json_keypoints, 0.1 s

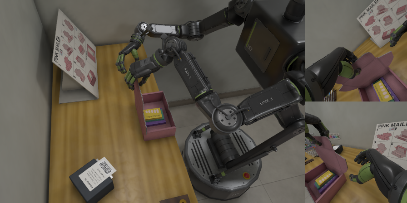R 570 -207 911, 0 77 -64, 94 22 26, 48, tips 15 16 124, 21 78 126, 4 78 125, -12 79 122, -27 81 109. L 571 -34 996, 15 0 -99, -98 13 -15, 17, tips 15 -32 124, 21 -64 125, 4 -65 126, -12 -65 122, -28 -67 109. Base. Camera 688 620 1680, -17 -62 -77, -97 23 4
{"right": {"points": [570.3, -299.1, 987.3, 538.1, -214.1, 901.9, 601.6, -199.1, 919.7], "thumb": [14.6, 15.6, 124.4], "index": [21.0, 78.3, 125.6], "middle": [4.0, 78.2, 125.1], "ring": [-12.5, 79.0, 121.5], "little": [-27.5, 80.9, 109.3]}, "left": {"points": [552.9, -34.2, 1114.8, 552.9, -31.1, 993.4, 589.4, -36.0, 999.0], "thumb": [15.1, -32.3, 124.0], "index": [20.9, -63.8, 125.2], "middle": [4.1, -65.4, 125.6], "ring": [-12.4, -64.9, 121.7], "little": [-27.6, -67.0, 109.0]}, "base": [0.0, 0.0, 0.000]}

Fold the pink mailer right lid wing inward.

{"right": {"points": [570.4, -299.2, 987.5, 538.0, -214.4, 902.0, 601.8, -199.3, 919.8], "thumb": [14.8, 15.3, 124.4], "index": [20.9, 77.9, 125.8], "middle": [4.1, 78.3, 125.9], "ring": [-12.5, 78.8, 121.5], "little": [-27.5, 81.2, 109.5]}, "left": {"points": [552.5, -43.9, 1114.6, 550.7, -40.5, 992.9, 590.2, -45.8, 998.9], "thumb": [14.9, -28.7, 124.6], "index": [20.9, -64.6, 125.4], "middle": [4.1, -65.1, 125.6], "ring": [-12.5, -64.8, 121.7], "little": [-27.6, -66.8, 108.9]}, "base": [0.0, -0.2, 0.000]}
